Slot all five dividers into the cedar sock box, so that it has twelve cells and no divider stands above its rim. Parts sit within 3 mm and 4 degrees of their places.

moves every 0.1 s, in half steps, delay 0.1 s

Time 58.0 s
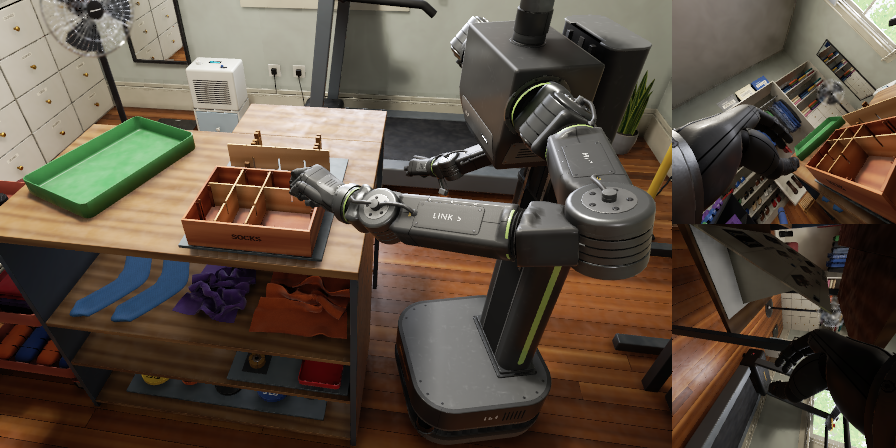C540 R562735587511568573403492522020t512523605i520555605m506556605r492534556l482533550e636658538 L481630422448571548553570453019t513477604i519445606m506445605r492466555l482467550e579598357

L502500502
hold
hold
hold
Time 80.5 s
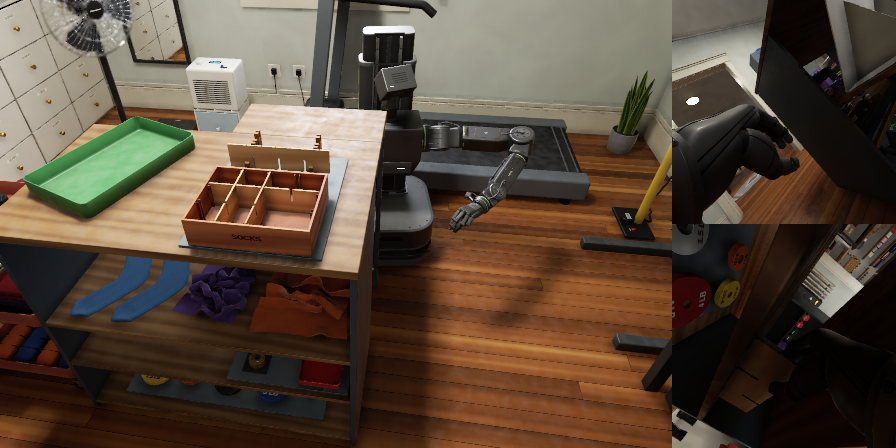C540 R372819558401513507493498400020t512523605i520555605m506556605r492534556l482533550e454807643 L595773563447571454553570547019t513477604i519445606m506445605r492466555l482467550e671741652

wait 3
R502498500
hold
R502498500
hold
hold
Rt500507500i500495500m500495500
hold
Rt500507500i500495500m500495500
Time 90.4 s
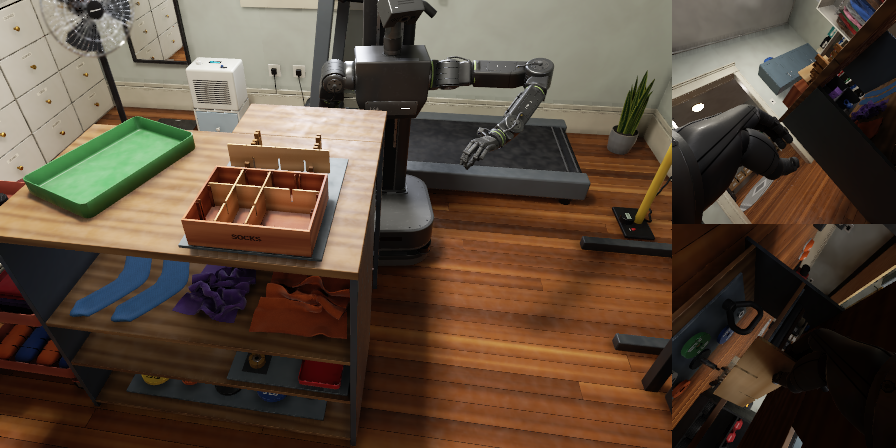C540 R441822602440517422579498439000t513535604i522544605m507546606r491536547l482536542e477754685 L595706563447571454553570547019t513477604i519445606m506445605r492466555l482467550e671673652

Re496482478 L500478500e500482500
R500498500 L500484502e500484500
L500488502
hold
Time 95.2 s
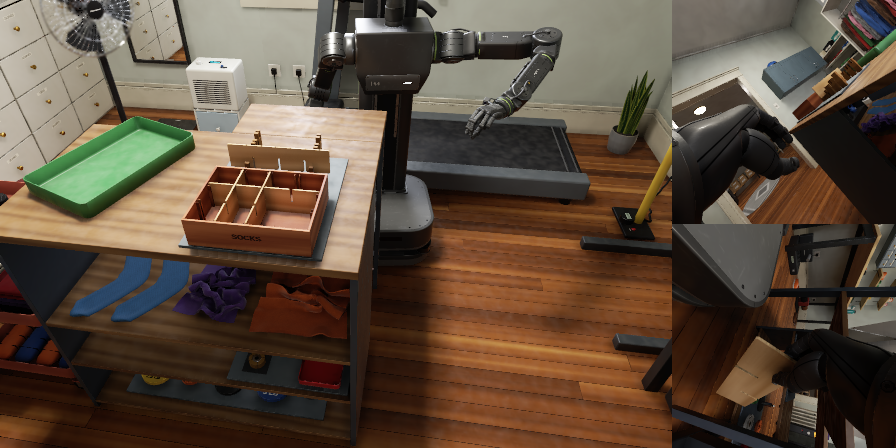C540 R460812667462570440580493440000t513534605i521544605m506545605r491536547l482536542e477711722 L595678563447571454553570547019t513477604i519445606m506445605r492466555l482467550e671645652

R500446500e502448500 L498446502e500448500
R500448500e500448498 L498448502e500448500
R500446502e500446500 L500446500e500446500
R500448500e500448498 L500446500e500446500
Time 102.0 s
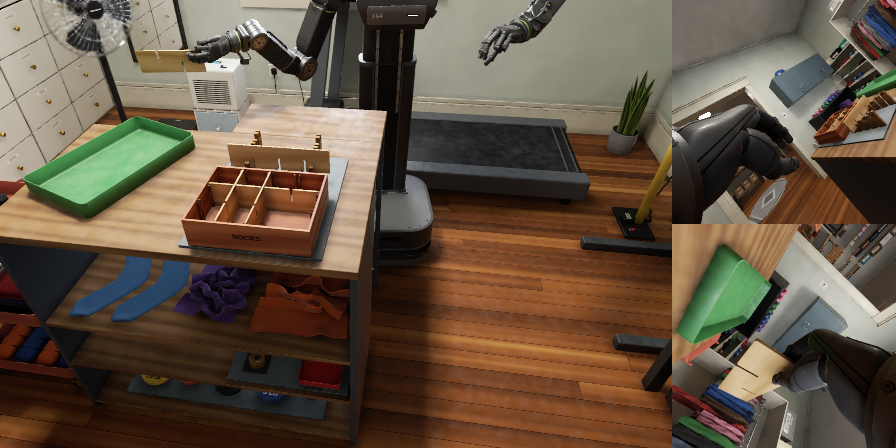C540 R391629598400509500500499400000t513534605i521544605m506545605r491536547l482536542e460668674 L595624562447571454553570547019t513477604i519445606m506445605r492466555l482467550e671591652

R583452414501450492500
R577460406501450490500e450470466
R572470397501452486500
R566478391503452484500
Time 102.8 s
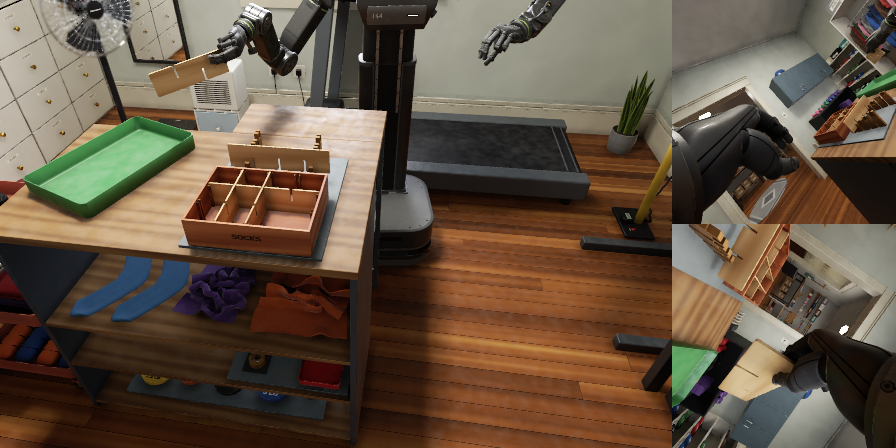C540 R414621560417525451550498414000t513534605i521544605m506545605r491536547l482536542e445656657 L595624562447571454553570547019t513477604i519445606m506445605r492466555l482467550e671591652

R546506375506456478500e480452420
R543508377506458478500e486450421
R541506385503462480500e494450423
R538506399503466482500e501454428
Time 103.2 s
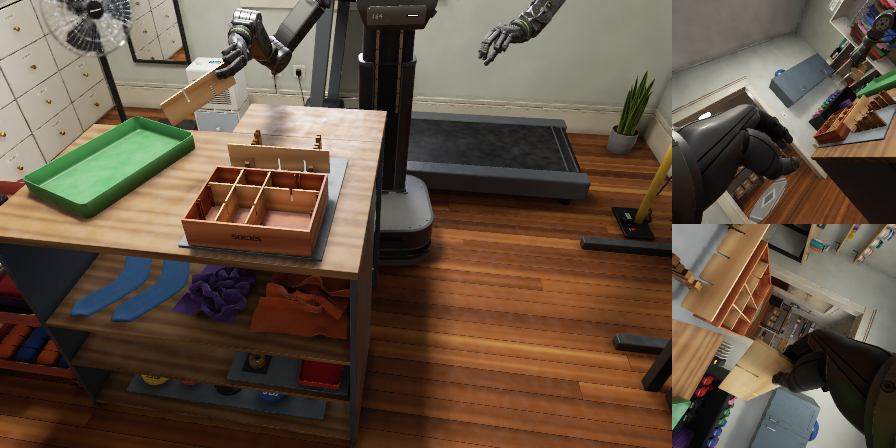C540 R422623538434536434569494428000t513534605i521544605m506545605r491536547l482536542e442648644 L595624562447571454553570547019t513477604i519445606m506445605r492466555l482467550e671591652

R530504420501472486500
R522502444501478488500
R512500469
hold
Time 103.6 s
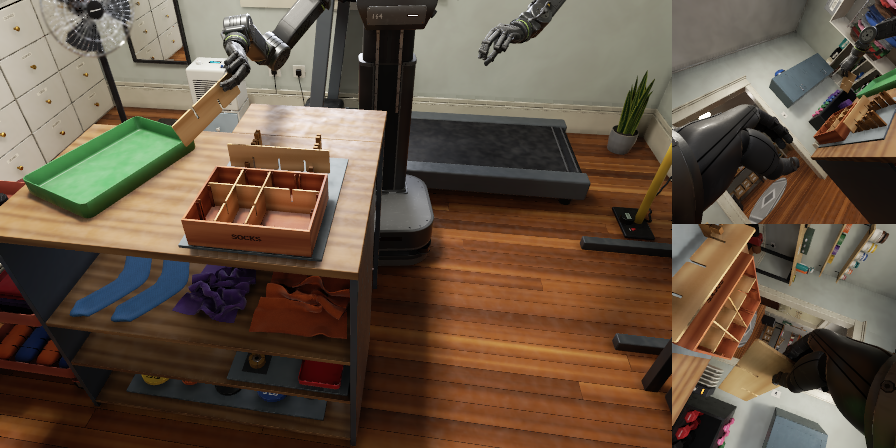C540 R427624526446541427577490437000t513534605i521544605m506545605r491536547l482536542e443642635 L595624562447571454553570547019t513477604i519445606m506445605r492466555l482467550e671591652

hold
R502500502
hold
hold
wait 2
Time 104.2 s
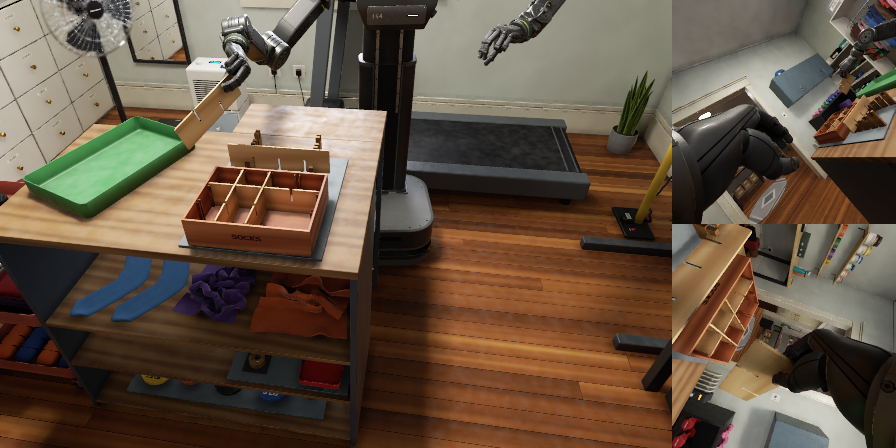C540 R427624526447542426578489438000t513534605i521544605m506545605r491536547l482536542e443642635 L595624562447571454553570547019t513477604i519445606m506445605r492466555l482467550e671591652

R500500504
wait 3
B500497503
B500489513
B500477527
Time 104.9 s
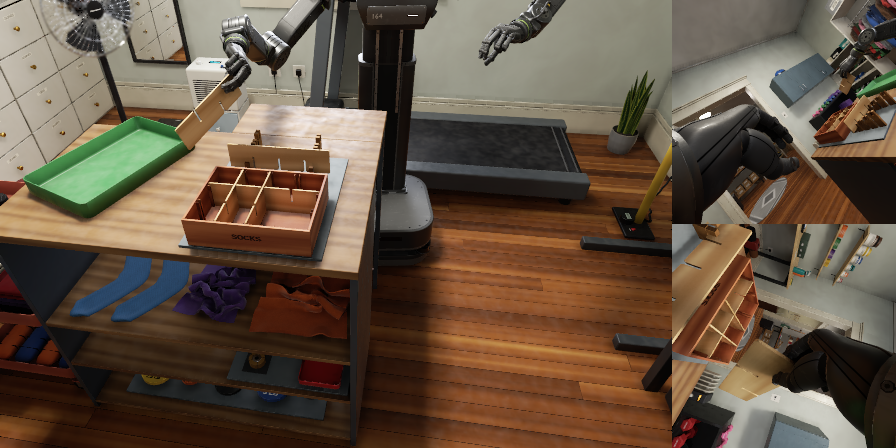C540 R429624524448541425579490439000t513534605i521544605m506545605r491536547l482536542e442642634 L596624563448571453552571548019t513477604i519445606m506445605r492466555l482467550e670591654

B500465540
B500455551
B501447560
B502442567
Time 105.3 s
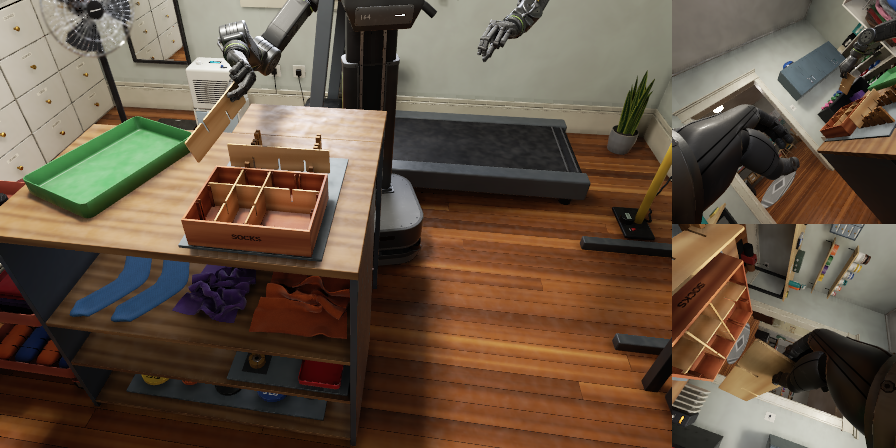C540 R435624508459541419587489451000t513534605i521544605m506545605r491536547l482536542e433642618 L595623572455571446545570555019t513477604i519445606m506445605r492466555l482467550e656591672

B502439571
B502438572
B502440569
B502445563
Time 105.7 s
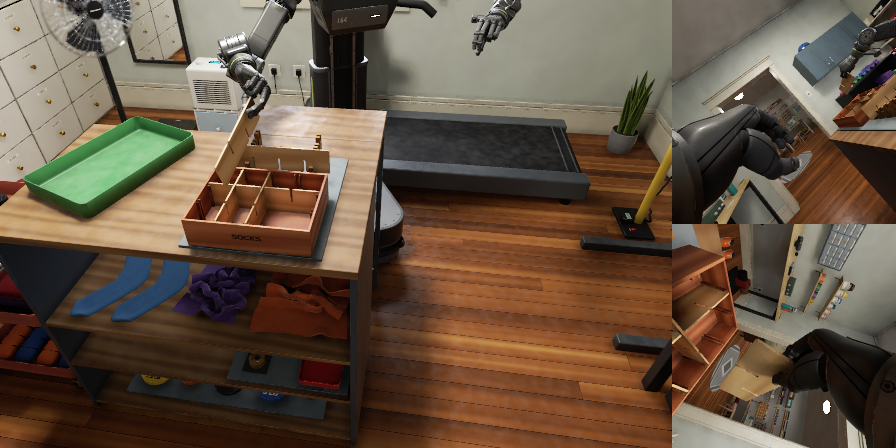C540 R450624487478542412595489471000t513534605i521544605m506545605r491536547l482536542e425642594 L593624583468571437532570563019t513477604i519445606m506445605r492466555l482467550e631591694

B501452555
B500461546
B500472533
B500483519
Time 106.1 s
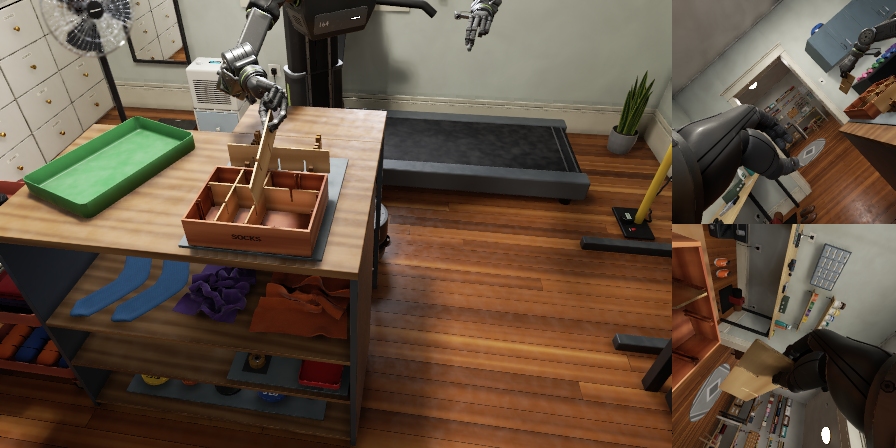C540 R462624474490542410598489484000t513534605i521544605m506545605r491536547l482536542e423642578 L590624589477571434523570567019t513477604i519445606m506445605r492466555l482467550e612591706

hold
hold
hold
hold
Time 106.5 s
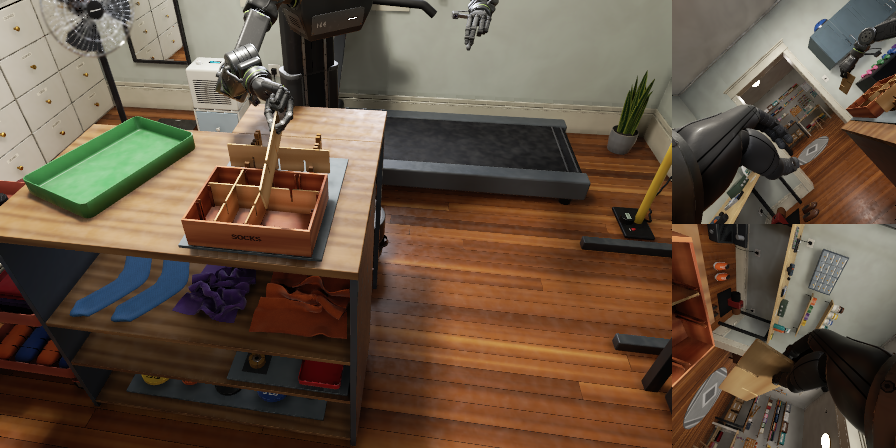C540 R464624474491541409598490486000t513534605i521544605m506545605r491536547l482536542e422642576 L591624590478571433522570568019t513477604i519445606m506445605r492466555l482467550e610591706

hold
R500514502500502500500
R506530502
R514554505498506500500
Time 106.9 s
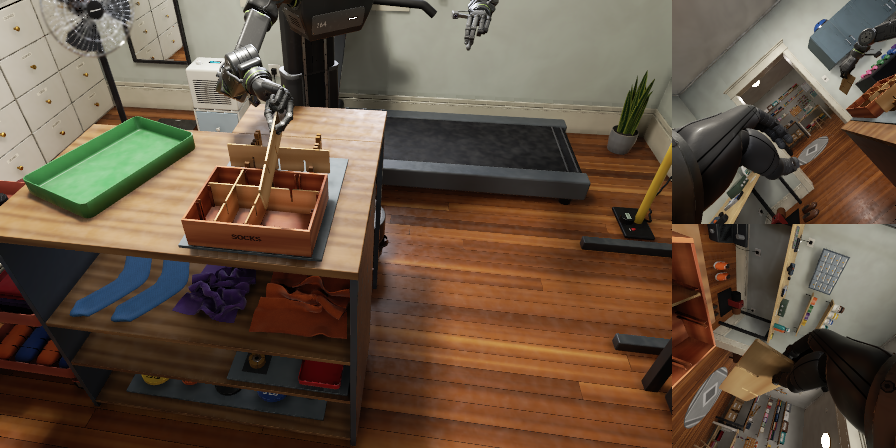C540 R464626474491542410598490485000t513534605i521544605m506545605r491536547l482536542e422643577 L590624590478571433522570568019t513477604i519445606m506445605r492466555l482467550e610591706

R518570505498508500500
R516578505
R510572505500504500500
R506556504504502498500
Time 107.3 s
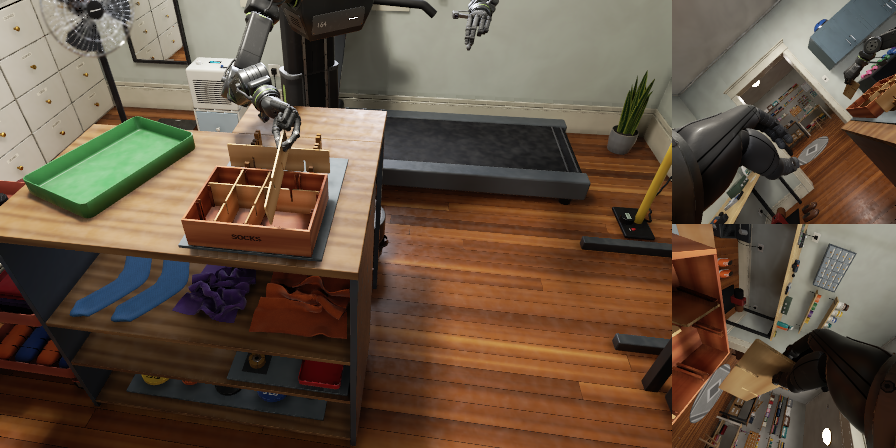C540 R466638474487541410598489482000t513534605i521544605m506545605r491536547l482536542e424649581 L590624590478571433522570568019t513477604i519445606m506445605r492466555l482467550e610591706

R502540506512502499500
R499524508520502498500
R499514508526500496500
R499510508531500494500
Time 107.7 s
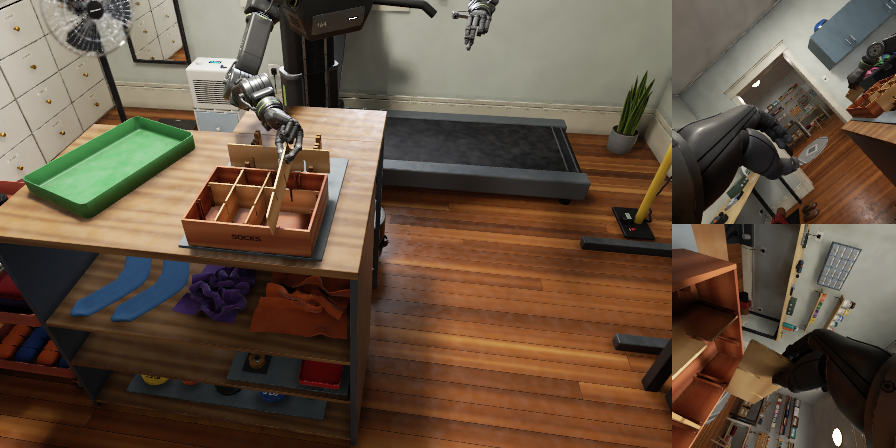C540 R467644475487550414597490480000t512534605i521544605m506545605r491536547l482536542e425649581 L590624590478571433522570568019t513477604i519445606m506445605r492466555l482467550e610591706

R499508508531500494500e515484481
R499510508533500494500
R501510508533500494500
R499510508533500494500
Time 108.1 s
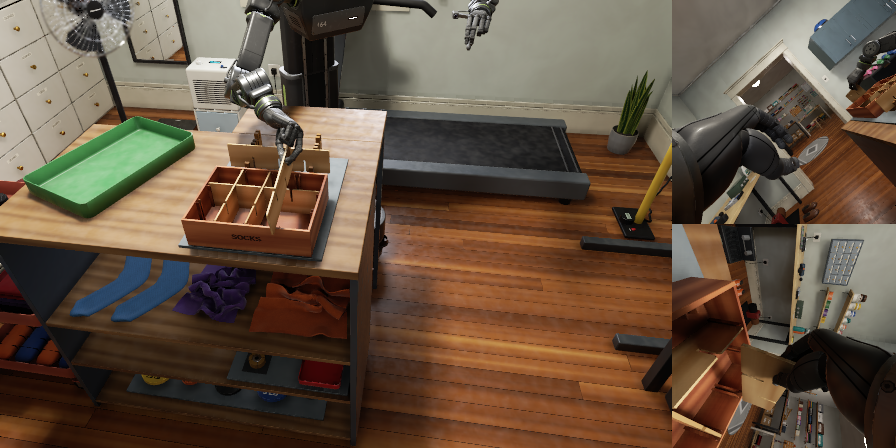C540 R467647477489565425597490478000t511534605i521543605m506545604r491536547l482536542e427646578 L590624590478571433522570568019t513477604i519445606m506445605r492466555l482467550e610591706

R499508508531500494500
R499508508531500494500
R500510506532500496500t505532482m498485491
R500510506532500496500
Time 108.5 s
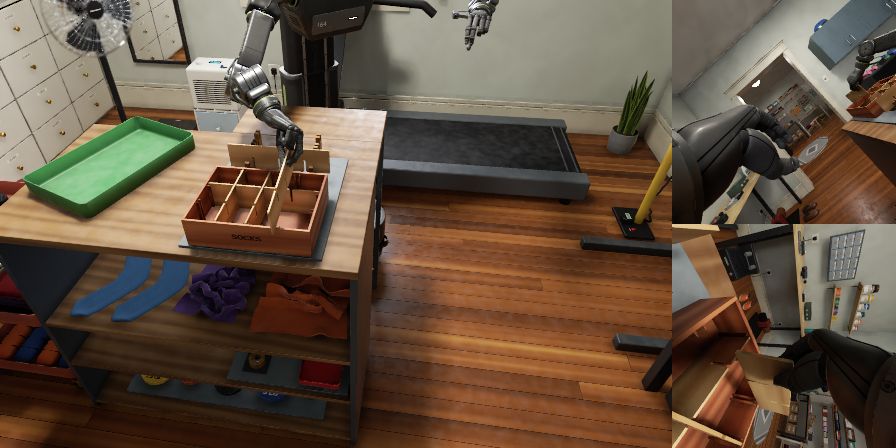C540 R467649478491578437597492476000t510534605i521543605m506545604r491536547l482536542e428643575 L590624590478571433522570568019t513477604i519445606m506445605r492466555l482467550e610591706

R500510506533500494500
R500510506531500494500e508470477
R500512506531500494500t507532482e500464476
R500512504531500494500e496458476
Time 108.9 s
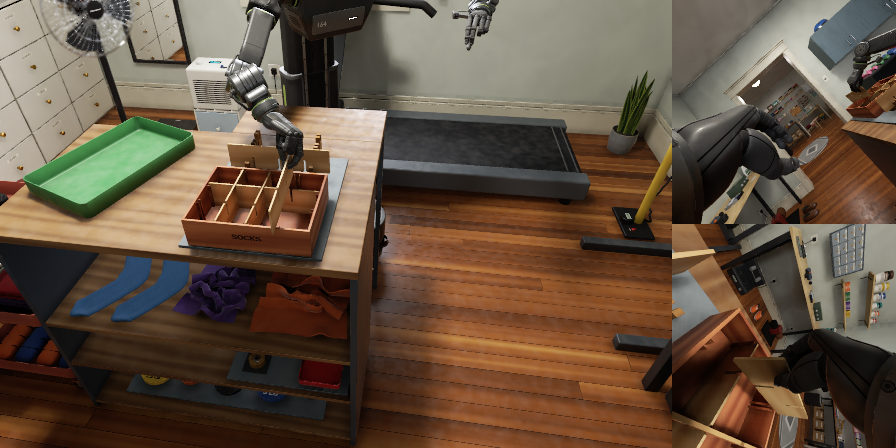C540 R468652479494588453597493475000t509534605i521543605m506545604r491536547l482536542e430638571 L590624590478571433522570568019t513477604i519445606m506445605r492466555l482467550e610591706

R498512504531500494500e498456476
R498510504531500494500t509532482i495485492e504456476
R498510504528500496500e506456478
R498504504516500497500e499472488
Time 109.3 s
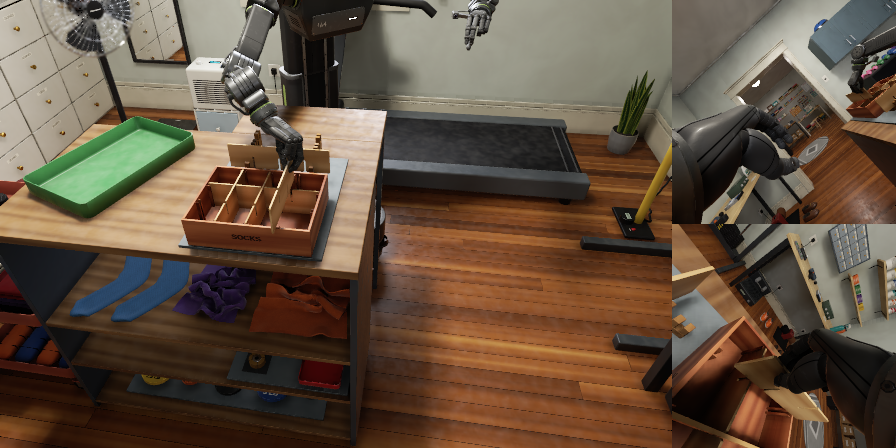C540 R468654480497595469597495474000t510534605i520543605m506545604r491536547l482536542e429631567 L590624590478571433522570568019t513477604i519445606m506445605r492466555l482467550e610591706

R498496506502500500500
R498488506488500501500e471502510
R499482510480500502500
R503478518478500502500
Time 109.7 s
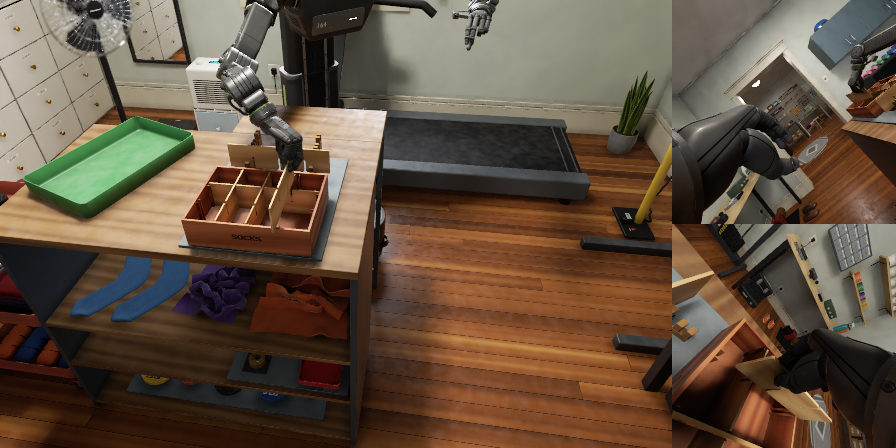C540 R468653481496594465596495474000t510534605i520543605m506545604r491536547l482536542e425630568 L590624590478571433522570568019t513477604i519445606m506445605r492466555l482467550e610591706

R504474528480500502500
R505472535t510533481i496486492m498485491
R505476535
R504484526498500500500
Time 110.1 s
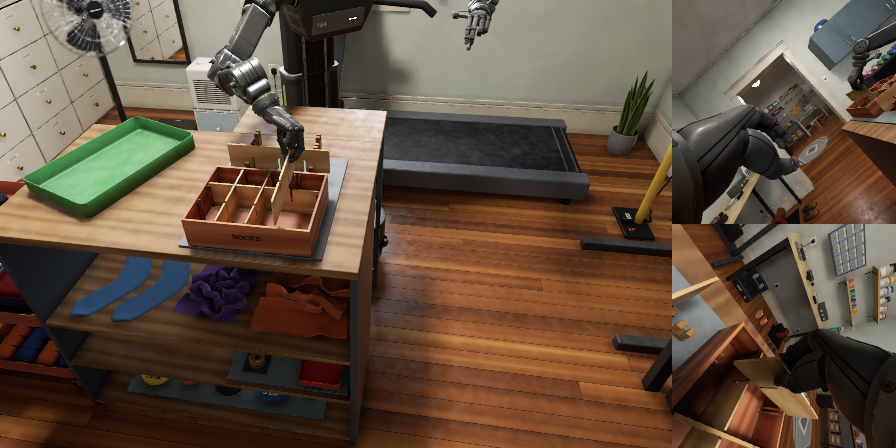C540 R469649485494590457597494475000t510534605i521543604m506545605r491536547l482536542e419633571 L590624590478571433522570568019t513477604i519445606m506445605r492466555l482467550e610591706

Ri495485492
hold
hold
Rt510533481i497486493
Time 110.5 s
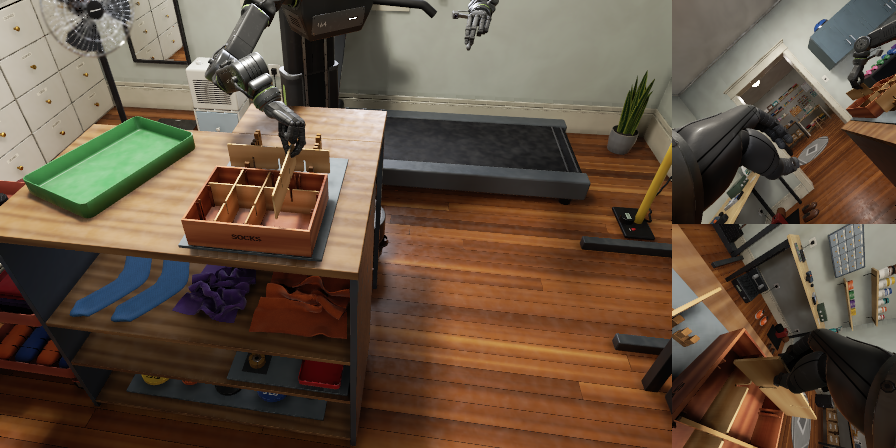C540 R469648487495590457596494474000t510534605i519543604m506545605r491536547l482536542e418633572 L590624590478571433522570568019t513477604i519445606m506445605r492466555l482467550e610591706

hold
R500502502498500500500i498487494
R500506502494500502500
R502514502490502501500i500487494
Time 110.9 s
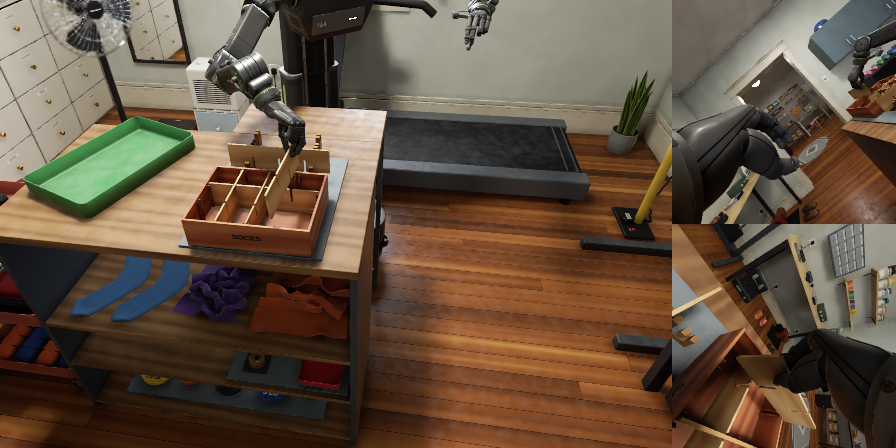C540 R469648487494590456597494475000t512534605i516545605m505545604r491536547l482536542e418634572 L590624590478571433522570568019t513477604i519445606m506445605r492466555l482467550e610591706

R502518502488502503500
R502520504488502501500
R500518504t505532482i496482491
R500514502i494481490m498486492
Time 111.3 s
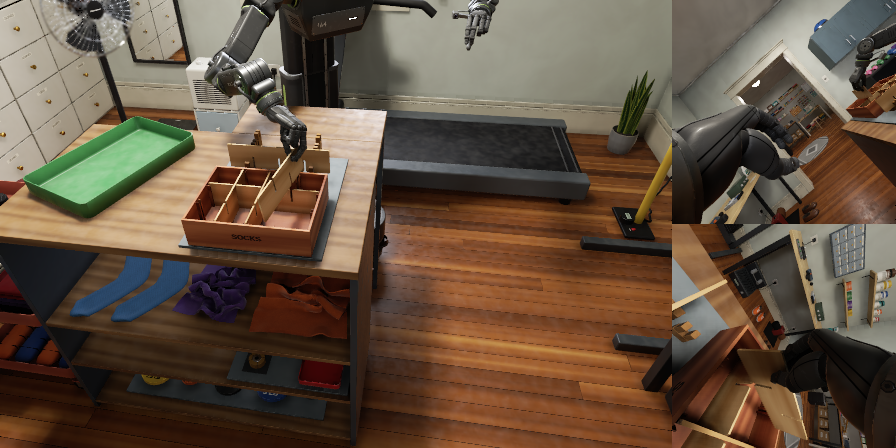C540 R469651487493587451596493474000t515534605i521545605m505544604r491536547l482536542e416636575 L590624590478571433522570568019t513477604i519445606m506445605r492466555l482467550e610591706

hold
Rt503532481i497483491m498488492
Rm498489493
hold
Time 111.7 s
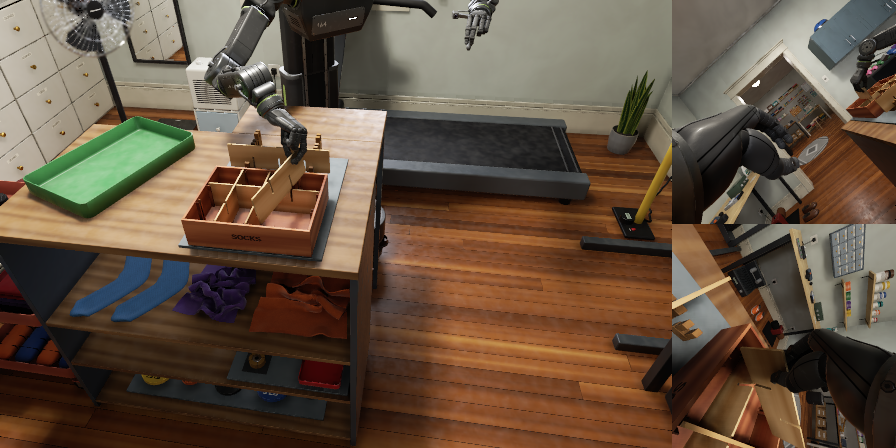C540 R470653486493586450596493474000t515534605i519546605m506543604r491536547l482536542e417637575 L590624590478571433522570568019t513477604i519445606m506445605r492466555l482467550e610591706

hold
R498498504500496504500
R498498502498492506500
R498496502497488508500t502532482m499488493
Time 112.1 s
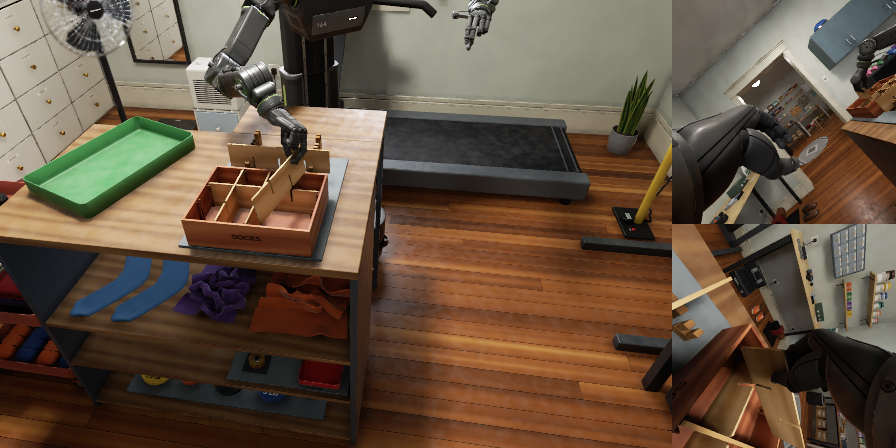C540 R469653487493586450597494476000t515535604i519546605m505544604r491536547l482536542e416636575 L590624590478571433522570568019t513477604i519445606m506445605r492466555l482467550e610591706

R498494502497484508500
R498492502497482508500
R498494502497482510500t502532482m500486491
R500494502497482510500
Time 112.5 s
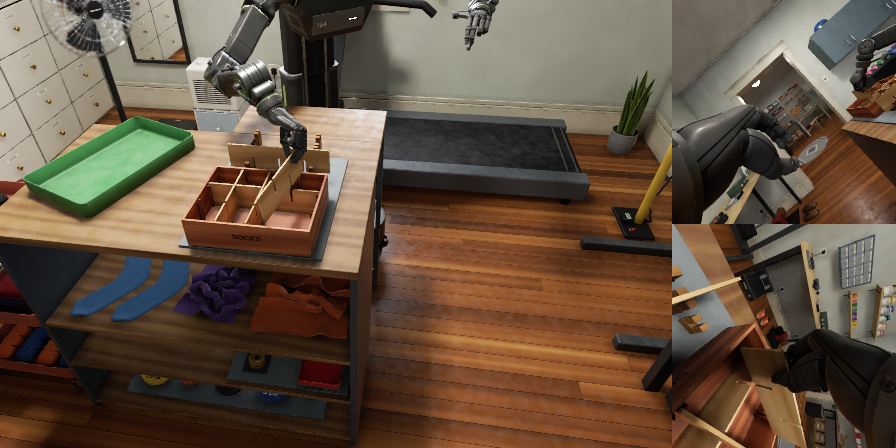C540 R469652486493585448599499486000t514534605i519546605m504543604r491536547l482536542e417635574 L590624590478571433522570568019t513477604i519445606m506445605r492466555l482467550e610591706

R498494500497482510500
R498494502497482510500t502532482i497483492m499487492
R498494502495482510500
R498494502495482510500t501532482m499488493
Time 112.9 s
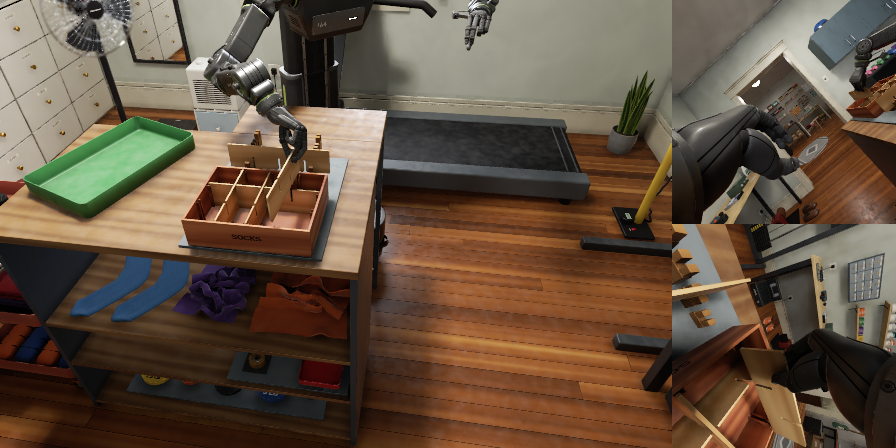C540 R469651486494584446600504496000t514534605i520546605m506544604r491536547l482536542e417633572 L590624590478571433522570568019t513477604i519445606m506445605r492466555l482467550e610591706

R498496502497484508500m498489494
R500502502498488506500
R500508502500494504500
R500508502
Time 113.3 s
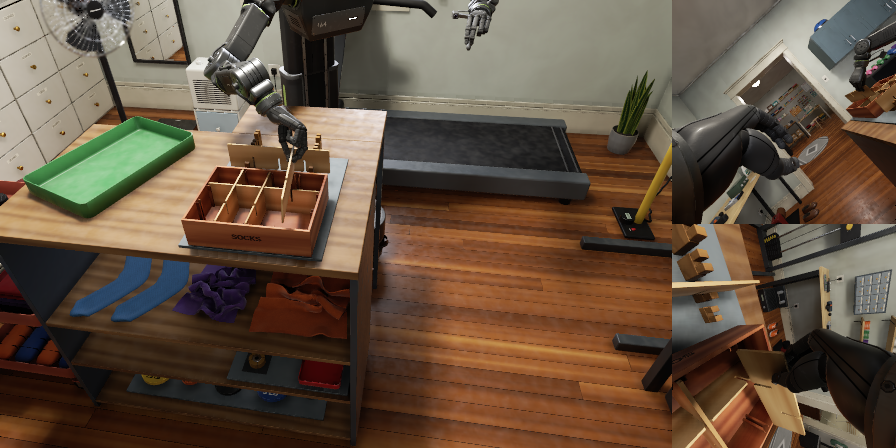C540 R469651486495583444600509504000t514534605i520545605m507545605r491536547l482536542e418632571 L590624590478571433522570568019t513477604i519445606m506445605r492466555l482467550e610591706

Rm497489494
hold
hold
R498498502498504498500
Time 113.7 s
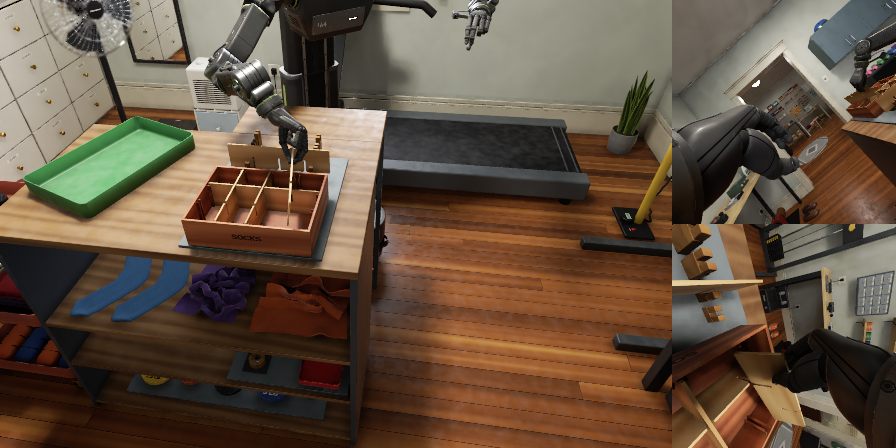C540 R469652486495583444600509504000t512534605i520544605m508546605r491536547l482536542e418632571 L590624590478571433522570568019t513477604i519445606m506445605r492466555l482467550e610591706

R498496502496508494500
R498494502495512492500i497486493m496486492
R500492504495514490500
R500492504495516490500t507531483i498489495m496483491
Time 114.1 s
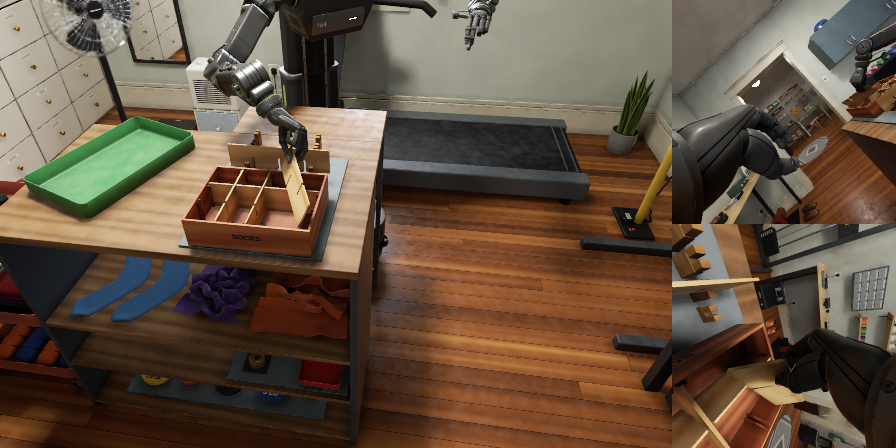C540 R469652486495582443600505498000t508535604i517543604m506547606r491536547l482536542e417634573 L590624590478571433522570568019t513477604i519445606m506445605r492466555l482467550e610591706

R500492504495516490500t509531483i500489495m497482489
R500494502495516490500
R500496502495514492500
R498502502
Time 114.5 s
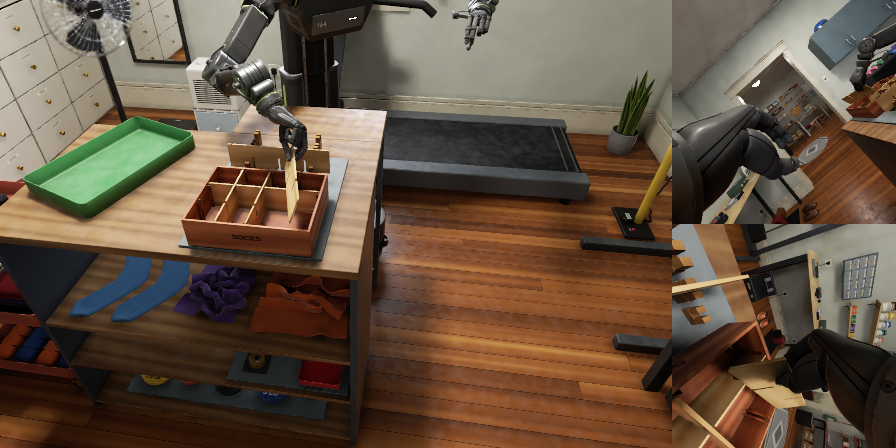C540 R469651486494581441599499488000t508535604i518543605m507547606r491536547l482536542e415636575 L590624590478571433522570568019t513477604i519445606m506445605r492466555l482467550e610591706

R498508504
R498508502
R500504502t509531483
hold
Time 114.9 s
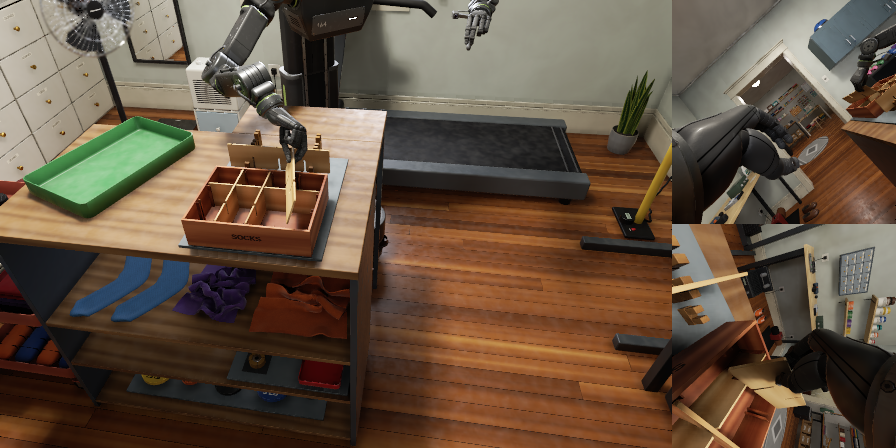C540 R469652486494580440599498487000t509535604i518543605m507547606r491536547l482536542e415637576 L590624590478571433522570568019t513477604i519445606m506445605r492466555l482467550e610591706

hold
hold
R498498504498504496500t510531482m497481488
R498498504499508490500
R498496504497512486500
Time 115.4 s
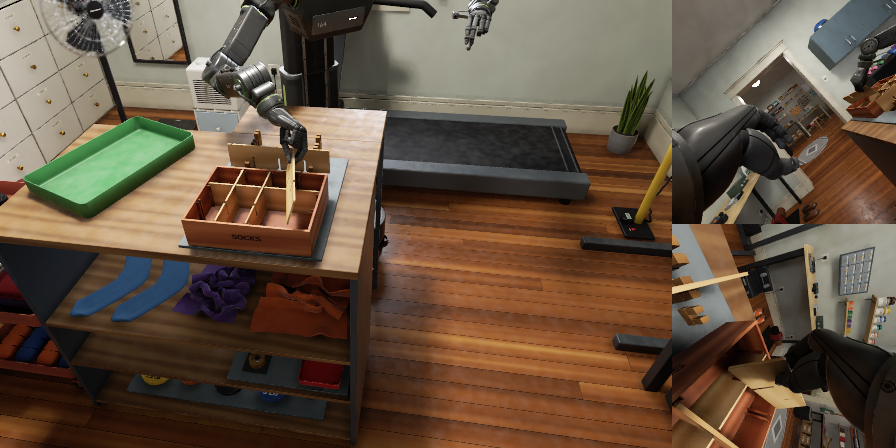C540 R469652486494580440599497486000t509535604i518544605m507547606r491536547l482536542e415637576 L590624590478571433522570568019t513477604i519445606m506445605r492466555l482467550e610591706

R498496504497512484500
R498496504495514484500i499485493
R498498504495514482500
R500496504495514482500
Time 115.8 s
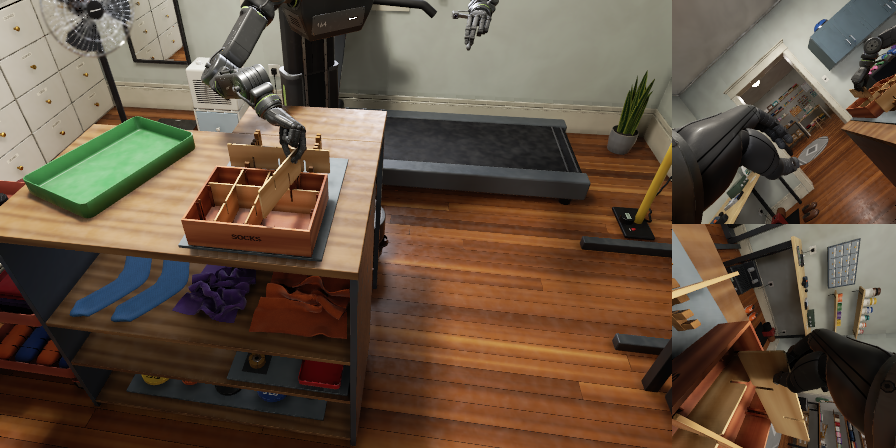C540 R469652487497579439597487478000t512535604i515547605m504545605r491536547l482536542e413640579 L590624590478571433522570568019t513477604i519445606m506445605r492466555l482467550e610591706

R498496504497514482500t505531483m499486491
R500496504497514482500t502530483i502483492m500488493
R500498504497514482500t498529484i502482492
R498498504497514484500
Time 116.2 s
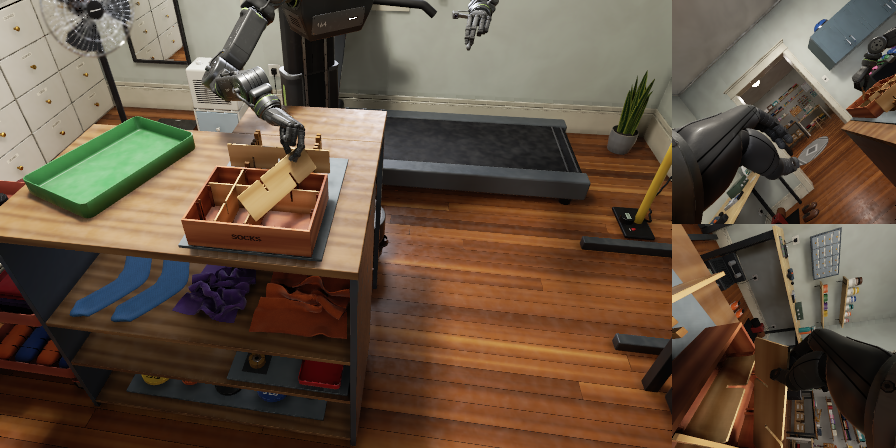C540 R469651487501579438593476471000t520537604i519548606m505541603r491536547l482536542e413643581 L590624590478571433522570568019t513477604i519445606m506445605r492466555l482467550e610591706

R498498506497514486500t492529483m500492495
R498504504497510490500
R500510504
R500510502498502496500t491530482
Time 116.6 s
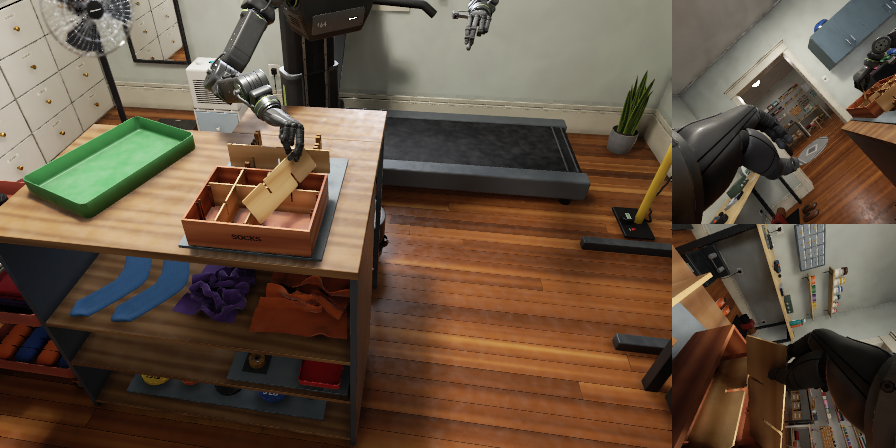C540 R469651487502578437588469465000t521536604i521547606m503540603r491536547l482536542e413645583 L590624590478571433522570568019t513477604i519445606m506445605r492466555l482467550e610591706

hold
Rt490530482
hold
hold
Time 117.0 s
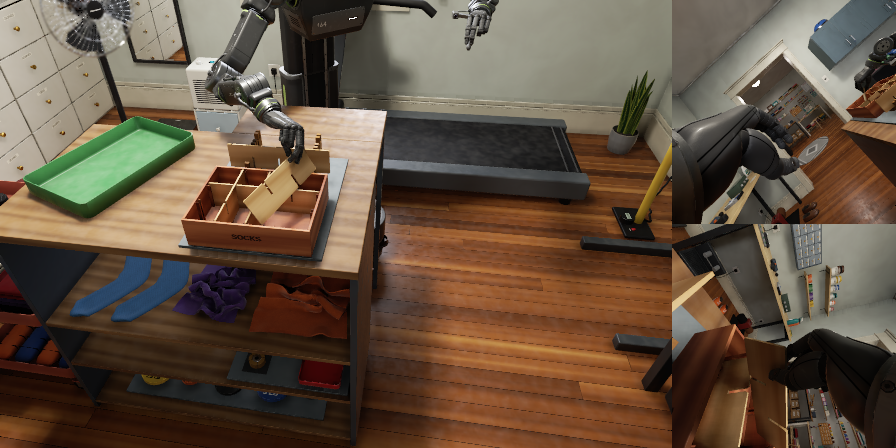C540 R469653487503577436587467464000t519536604i521547606m503541603r491536547l482536542e413646584 L590624590478571433522570568019t513477604i519445606m506445605r492466555l482467550e610591706

R500498502500496504500t490530482m501490494
R500496502501492510500
R500496500501488514500t489531481i495483491
R500496498501486516500m500492496
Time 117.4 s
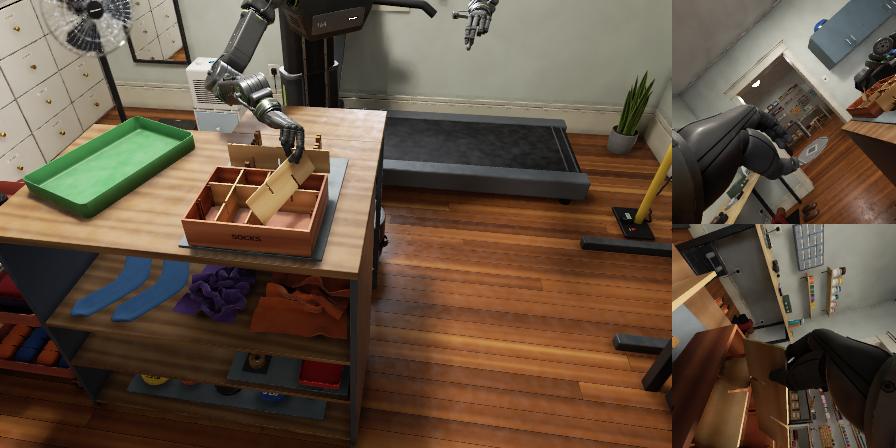C540 R469652487502577437589470467000t519535605i521546606m505542603r491536547l482536542e412645583 L590624590478571433522570568019t513477604i519445606m506445605r492466555l482467550e610591706

R498496498501484516500
R498494500501484516500
R498494500501484516500t490530482m498492496
R500494500501484518500
